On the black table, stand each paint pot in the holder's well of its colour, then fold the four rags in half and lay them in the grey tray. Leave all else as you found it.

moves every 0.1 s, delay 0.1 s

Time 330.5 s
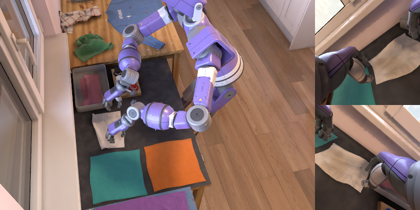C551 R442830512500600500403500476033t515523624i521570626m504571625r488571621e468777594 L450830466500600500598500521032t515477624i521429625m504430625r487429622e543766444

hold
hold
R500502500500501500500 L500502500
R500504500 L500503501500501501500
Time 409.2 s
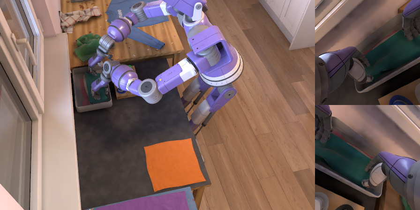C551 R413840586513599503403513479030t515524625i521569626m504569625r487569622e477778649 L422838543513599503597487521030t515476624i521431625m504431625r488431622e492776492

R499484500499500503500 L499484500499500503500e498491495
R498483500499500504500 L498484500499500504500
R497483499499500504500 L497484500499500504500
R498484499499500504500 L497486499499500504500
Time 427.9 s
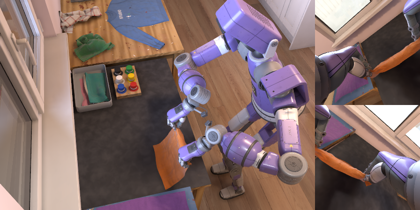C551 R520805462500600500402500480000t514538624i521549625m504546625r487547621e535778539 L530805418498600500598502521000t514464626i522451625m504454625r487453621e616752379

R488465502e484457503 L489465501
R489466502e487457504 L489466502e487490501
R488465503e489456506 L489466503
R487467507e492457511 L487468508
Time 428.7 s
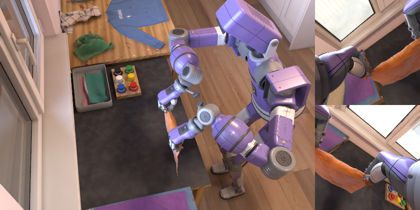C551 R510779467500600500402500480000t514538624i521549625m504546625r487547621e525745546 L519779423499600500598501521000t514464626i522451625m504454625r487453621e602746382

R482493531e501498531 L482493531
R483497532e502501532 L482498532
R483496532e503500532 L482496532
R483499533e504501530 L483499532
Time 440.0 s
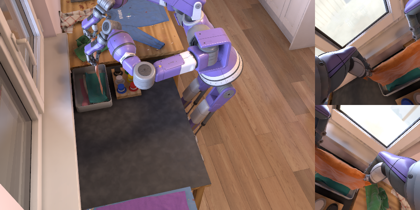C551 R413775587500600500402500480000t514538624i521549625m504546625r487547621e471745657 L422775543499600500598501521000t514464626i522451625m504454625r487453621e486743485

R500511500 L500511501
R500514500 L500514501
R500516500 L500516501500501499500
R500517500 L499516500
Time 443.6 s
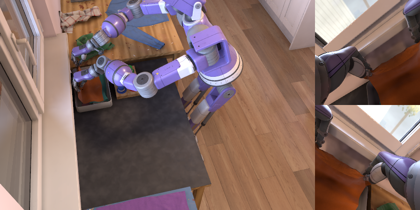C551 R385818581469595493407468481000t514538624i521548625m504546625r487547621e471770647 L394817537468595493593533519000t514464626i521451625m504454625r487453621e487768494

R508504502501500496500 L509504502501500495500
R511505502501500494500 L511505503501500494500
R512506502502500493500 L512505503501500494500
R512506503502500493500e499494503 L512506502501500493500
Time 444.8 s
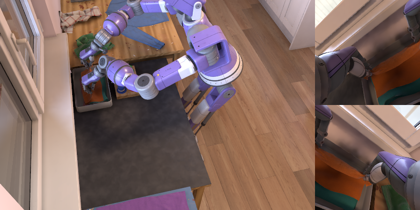C551 R400826584494600498402494480000t514539624i521549625m504546625r487547621e471767650 L409826541494600499598506520000t514463626i522451625m504454625r487453621e488768492

R509511502502500494500 L509512502501500494500
R508511501501500495500 L508511502501500494500
R506510501501500496500 L506509501501500495500
R504508501501500496500 L504507501501500497500
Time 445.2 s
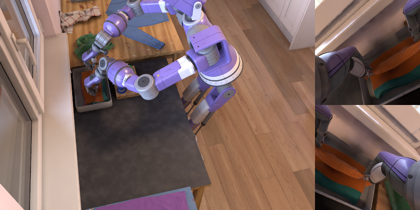C551 R404831585503600501402503480000t514539624i521549625m504546625r487547621e471768649 L413831541503600501598496520000t514463626i522451625m504454625r487453621e488770493

R503504501 L503505500
L501502500500500499500
hold
R500500500
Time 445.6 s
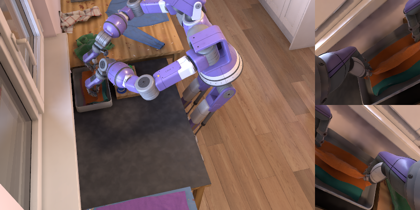C551 R405832585505600501402505480000t514539624i521549625m504546625r487547621e471769649 L413832541505600501598495520000t514463626i522451625m504454625r487453621e489771493

hold
R500501500
R500502500 L501501500
R500503500 L501502501
R500505500500500499500 L501505500500500499500
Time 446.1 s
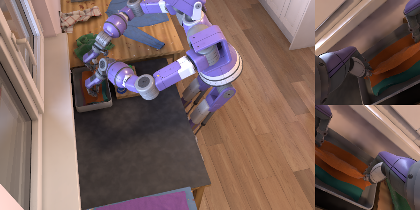C551 R405833585505600501402505480000t514539624i521549625m504546625r487547621e471769649 L413832541505600501598495520000t514463626i522451625m504454625r487453621e489771493

R500507500500500498500 L501507500501500498500
R501510500500500498500 L501509500501500498500
R501511500501500498500 L501510500501500498500m502513492
R500512500501500498500 L501511501500500498500
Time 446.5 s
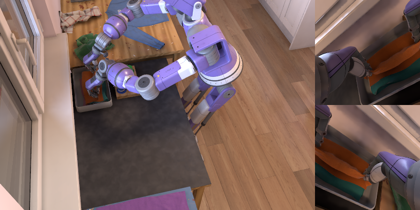C551 R405836585508600502402508480000t514539624i521549625m504546625r487547621e471770647 L414836541508600502598492520000t514463626i522451625m504454625r487453621e489772494

R499512500501500497500 L500511500500500498500
R499511500 L499510500500500498500
R499509500500500498500 L499508499501500498500e498499503
R500507500 L500505500
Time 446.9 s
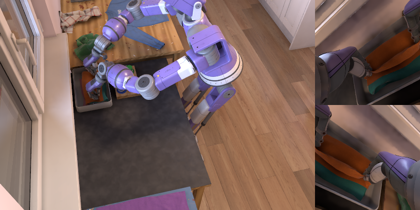C551 R405841585511599502403511480000t514539624i521549625m504546625r487547621e471772645 L414840542511599502597489520000t515463626i522451625m504454625r487453621e489773496

R500504500 L500503500500500499500
hold
hold
hold
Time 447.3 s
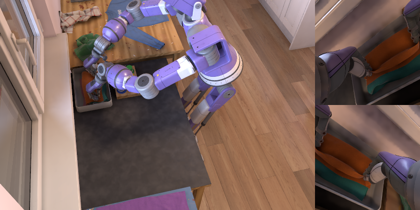C551 R405842585512599502403512480000t514539624i521549625m504546625r487547621e471772645 L414841542512599502597488520000t515463626i522451625m504454625r487453621e488773497

Rt506538478i497478488m501490493r500502501 Lt506457476i497523487m501510493r500498501
Rt503518491i499496497m500504498r500510501 L501500500t503478490i499504497m500496498r500490501
R501499500500500499500t501493499i500514500m500518500r500521502 L501499500t501505498i500486500m500482500r499479502
R502499500t500483501i499520500m499521500r500520500 L502499500t500515499i500481501m499479500r500480500
Rt501479502i499520499m500520500r501513499 L502499500500500499500t500519500i499480499m500482500
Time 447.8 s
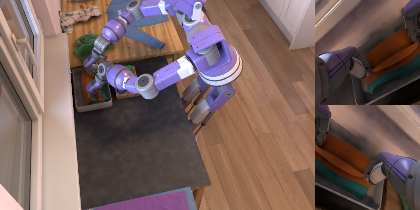C551 R405842585512599502403513480004t515539622i521557625m504558625r487562623e471772645 L414841542512599502597488520004t515462623i521443625m504442625r487438623e488773496

R502499501t500487501i500511500m500509500r501506499 L502499501t500512501i499489500m500491500r501494499
R502499501501500499500t500496500i500503500e498496501 L501499501i500497499m500498500
Rt500501500r500501500e498496500 L501499501i500501500
R501499500i500499500m500499500 L502499500t500499500
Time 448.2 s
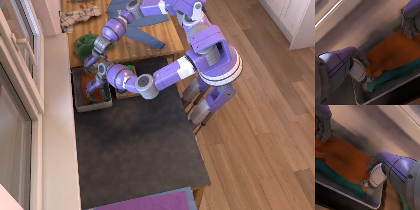C551 R406841585513599503403513480034t515522624i521572625m504571625r488571622e471772645 L415840542513599502597487520034t515478624i521429625m504429625r488429622e488773496

R502499500i500499500 L502499500501500499500
L502500500
R501499500 L501500500
L501498500
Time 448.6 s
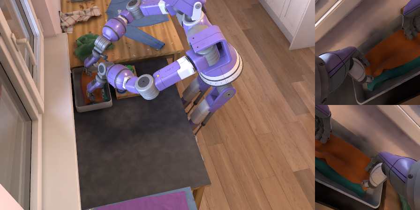C551 R406841585513599503403514480032t515523624i521571625m504570625r488571622e471771645 L416840542514599503597486520033t515477624i521429625m504430625r488429622e489773495

R500497500 L500497500
R500495500 L500495500
R501492500 L500493500499500501500
R501489500499500501500 L501489500
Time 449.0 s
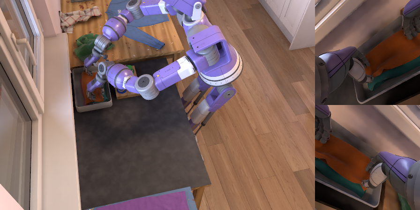C551 R407839585513599503403514480032t515523624i521570625m504570625r488571622e471770646 L416838542513599503597487520032t515477624i521429625m504430625r488429622e489772495

R501487500499500502500 L501488500500500502500
R501485501500500502500 L502487500500500502500
R502485500500500502500 L502486501499500503500
R503485500499500503500 L502485501499500503500
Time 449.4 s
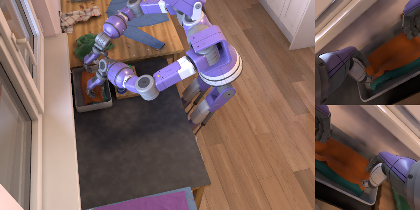C551 R407833585510599502403511480032t515523624i521570625m504570625r488571622e471768649 L417833542510599502597490520032t515477624i521429625m504430625r488429622e489771492

R504486501499500503500 L503486500499500503500
R504486502499500504500 L503487500499500503500
R503486500499500504500 L503487501499500504500
R503487501499500503500 L502487501500500504500
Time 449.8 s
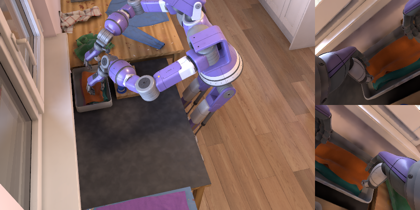C551 R408827586505600501402505480032t515523624i521570625m504570625r488571622e473767652 L417827542505600501598495520032t515477624i521429625m504430625r488429622e489769490

R503487500499500503500 L502488501500500503500e500493494
R503488501500500503500 L502490500499500502500
R502491501500500502500 L502491500499500502500
R501493500500500501500e500494503 L502494501
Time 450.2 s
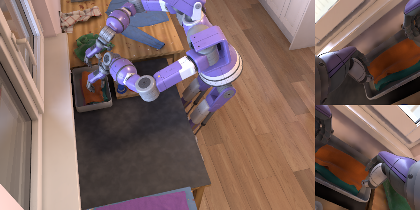C551 R409823586501600500402501480032t515523624i521570625m504570625r488571622e474766655 L418823542501600500598499520032t515477624i521429625m504430625r488429622e489767488

R501496500500500501500 L500496500500500501500
L500499500
hold
hold
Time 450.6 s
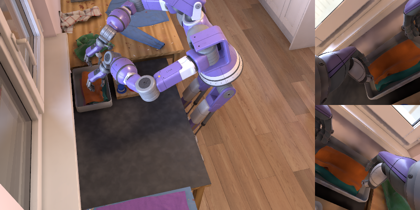C551 R409822586500600500402500480032t515523624i521570625m504570625r488571622e473764655 L418822542500600500598500520032t515477624i521429625m504430625r488429622e489766487

hold
R501498500t500494500i500506500m500506500r500506500 L501498500t500506500i500494500m500494500r500494500
R502496500t500488500i500512500m500512500r500512500 L502495499t500512500i500488500m500488500r500488500
R504491501t500484500i500516500m500516500r500514500 L504491499t500516500i500484500m500484500r500486500
R506487501t500482500i500517500m500517500r500517500 L507487498t500517500i500483500m500483500r500483500
R509481501t500482500i500516500m500517500r500517500 L510481498t500518500i500484500m500483500r500483500
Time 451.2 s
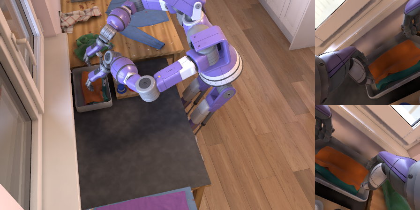C551 R410820586500600500402500480054t515513624i521582625m504582625r488582622e474764656 L419820542500600500598500520055t515488625i521418625m504418625r488418622e490766486

R511477502t500482499i500514500m500517500r500515499 L512478497t500518499i500486500m500483500r500485499
R515476504t500487498i500510499m500513500r500513499 L516477496t500513498i500490500m500487500r500487499
R519477505i500507499 L520477495i500493499
R523478506 L524479492i500496499m500497500r500495500e507488482
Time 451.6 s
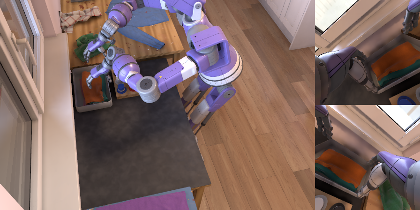C551 R415811587500600500402500480096t515490624i521601625m504603625r488602622e475761659 L424812541500600500598500520096t515510624i521398625m504397625r487398621e491763482

R526482506t500499500 L526483491
R527487507r500501500 L528488489
R526489507e511491515 L529489488
R525491507e510491513 L529491488
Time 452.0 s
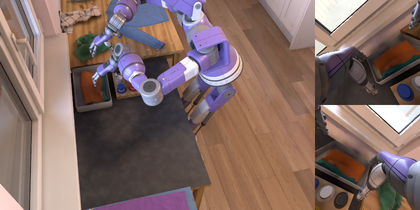C551 R426803590500600500402500480096t515487623i521605624m504606625r488607621e480756666 L436804537499600500598501520096t515512623i521394624m504394625r487393621e496759473

R524492506 L529492489
R524493507 L530492488
R523492507 L529492488
R522493506 L527492489
